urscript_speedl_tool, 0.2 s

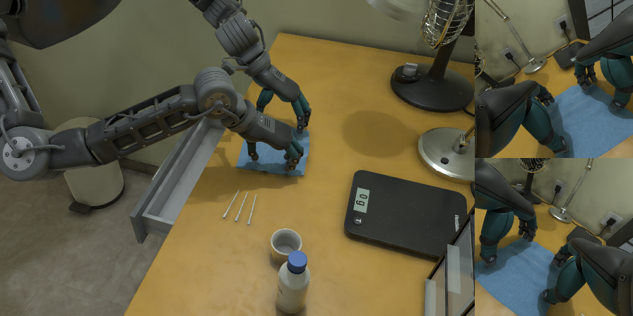R 71 632 631, 3 99 13, 100 -2 -9, 55, tips 15 13 124, 21 81 125, 4 86 125, -12 81 122. L 95 630 734, 0 99 -13, -97 3 25, 82, tips 15 1 125, 21 -95 125, 4 -96 126, -13 -95 122. Base. Camera 1561, 0 71 70, 100 0 0

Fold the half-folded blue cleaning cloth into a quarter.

speedl(in_tool([0.000, 0.000, 0.000, 0.00, 0.00, 0.00]), a=5) # right
rq_move(90) # right
set_thumb([-0.001, -0.022, 0.000]) # right
set_index([0.000, 0.016, 0.000]) # right
set_middle([0.000, 0.000, 0.000]) # right
set_ring([0.000, 0.014, 0.000]) # right
speedl(in_tool([-0.001, -0.002, 0.000, 0.00, 0.00, 0.00]), a=5) # left
rq_move(38) # left
set_thumb([0.000, 0.000, 0.000]) # left
set_index([0.000, 0.000, 0.000]) # left
set_middle([0.000, 0.000, 0.000]) # left
set_ring([0.000, 0.000, 0.000]) # left
set_base([0.000, 0.000, 0.00])
